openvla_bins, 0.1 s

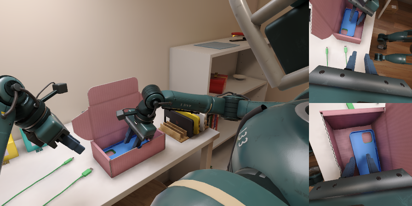R -85 148 733, -38 80 45, -60 -59 54, 34. L -203 111 535, 44 62 65, 63 30 -71, 24. Base. Camera 485, -2 -91 -42

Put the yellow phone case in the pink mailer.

128 128 128 128 128 128 79 128 128 128 128 128 128 57 128 128 128
